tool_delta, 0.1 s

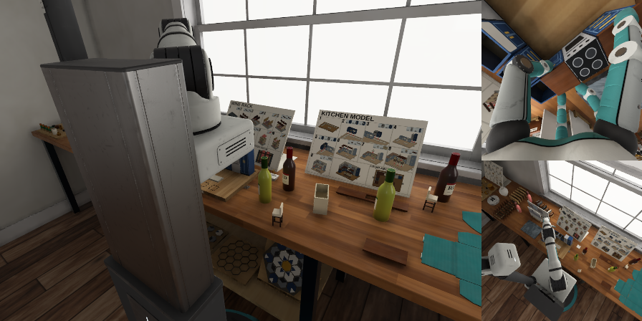R -277 520 1199, -4 100 -3, -79 -1 61, 54, tips 0 -36 147, 102 -33 138, 20 28 147, -20 28 146, -102 -33 138. Base. Camera 614, -3 45 89, 100 6 0

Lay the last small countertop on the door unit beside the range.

R500500500500500500507t500496500i501499499m502503500r498503500l500500500 B500500500
